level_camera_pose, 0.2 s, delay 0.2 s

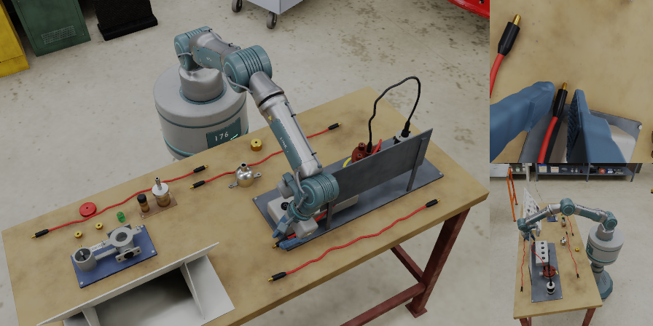R 30 1152 781, -38 92 11, -46 -29 84, 21. Base. Camera 1212, -4 73 68, 100 6 0
R508788445462592511454471584021 B500500500

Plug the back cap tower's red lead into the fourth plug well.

R508795448462592511454470584021
